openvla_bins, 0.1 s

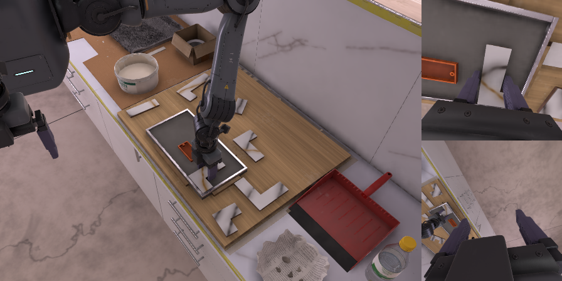R -334 31 622, 0 66 75, -92 30 -26, 94. L -13 97 1151, 0 65 76, 60 61 -52, 47. Base. Camera 975, 0 -66 -76

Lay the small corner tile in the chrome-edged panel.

128 128 128 128 128 128 255 128 125 125 128 128 128 147 128 128 128
